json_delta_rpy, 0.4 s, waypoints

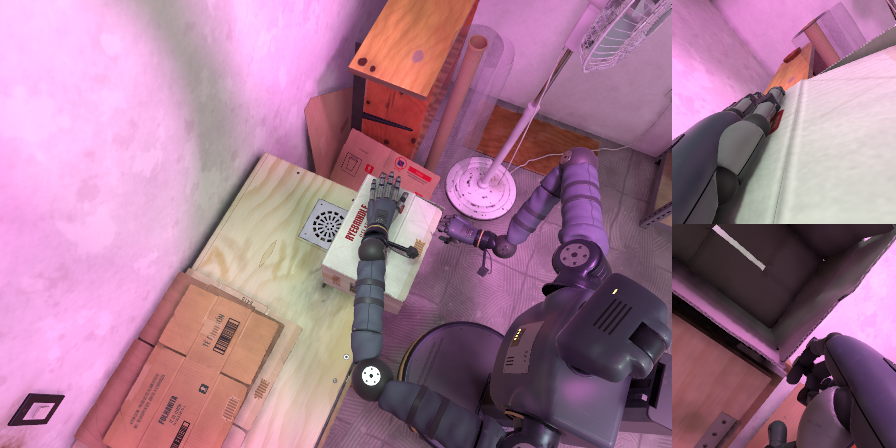R 393 -314 778, 65 1 -76, 76 1 65, 24, tips 16 19 106, 17 72 108, 6 44 75, -10 40 66, -22 39 60. L 548 -245 937, 9 -45 -89, -21 86 -46, 29, tips 55 -104 74, 26 -144 97, 5 -153 102, -18 -145 97, -40 -123 85. Base. Camera 438 310 2161, 17 -34 -93, -89 -45 0

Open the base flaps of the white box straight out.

{"right": {"position": {"x": -34.1, "y": 8.2, "z": 12.2}, "rotation": {"roll": -0.1, "pitch": 0.7, "yaw": 0.0}, "grip": 0.26, "thumb": {"thumb_x": 0.4, "thumb_y": 0.2, "thumb_z": 0.0}, "index": {"index_x": 0.0, "index_y": 2.5, "index_z": 0.1}, "middle": {"middle_x": 0.8, "middle_y": -0.4, "middle_z": -0.1}, "ring": {"ring_x": -0.1, "ring_y": 0.4, "ring_z": 0.2}, "little": {"little_x": 0.2, "little_y": 0.1, "little_z": 0.0}}, "left": {"position": {"x": 1.0, "y": 0.2, "z": -20.4}, "rotation": {"roll": 1.4, "pitch": -0.6, "yaw": -0.2}, "grip": 0.33, "thumb": {"thumb_x": 1.5, "thumb_y": 2.9, "thumb_z": 3.2}, "index": {"index_x": 0.0, "index_y": 0.2, "index_z": 0.2}, "middle": {"middle_x": 0.0, "middle_y": 0.5, "middle_z": 0.2}, "ring": {"ring_x": -0.1, "ring_y": 0.1, "ring_z": 0.1}, "little": {"little_x": 0.2, "little_y": 2.9, "little_z": 3.3}}}
